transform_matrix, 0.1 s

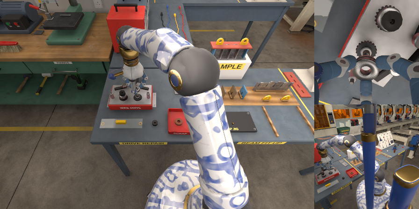R 482 344 985, 0 0 -100, 99 17 0, 30, tips 0 -24 146, 19 11 145, -21 11 145. Base. Camera 13 164 1522, 58 10 -81, 17 -99 0
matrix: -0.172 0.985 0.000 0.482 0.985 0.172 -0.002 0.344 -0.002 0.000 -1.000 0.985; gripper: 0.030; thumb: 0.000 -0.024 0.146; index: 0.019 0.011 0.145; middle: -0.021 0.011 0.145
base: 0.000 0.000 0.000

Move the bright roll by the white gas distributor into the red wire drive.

matrix: -0.173 0.985 0.002 0.482 0.985 0.173 0.002 0.344 0.001 0.003 -1.000 0.972; gripper: 0.016; thumb: 0.000 -0.011 0.139; index: 0.004 0.002 0.137; middle: -0.005 0.001 0.137
